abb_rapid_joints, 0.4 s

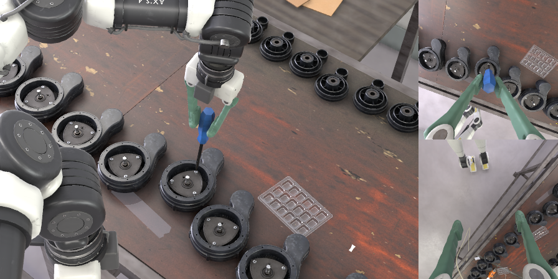R joints 156 -9 -92 87 -83 39 -172, 425 86 405, 0 0 -100, 0 100 0, 124. L joints -45 141 54 54 -85 22 -25, 633 557 209, -9 8 -99, 81 -58 -12, 23. Torso joints 465. Camera 503 -343 1241, 10 64 -77, 99 -12 3
T_ROB_R: MoveAbsJ [156.3,-9.1,-92.3,86.9,-82.7,39.3,-172.0], vmax, fine, tool0;
T_ROB_R: g_MoveTo 124.0;
T_ROB_L: MoveAbsJ [-45.4,141.3,54.2,53.6,-84.8,22.0,-25.1], vmax, fine, tool0;
T_ROB_L: g_MoveTo 23.3;
Set_torso [465.1];

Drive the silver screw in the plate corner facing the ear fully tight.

T_ROB_L: MoveAbsJ [-45.7,141.6,54.3,52.9,-84.9,22.3,18.6], vmax, fine, tool0;
T_ROB_L: g_MoveTo 0.0;
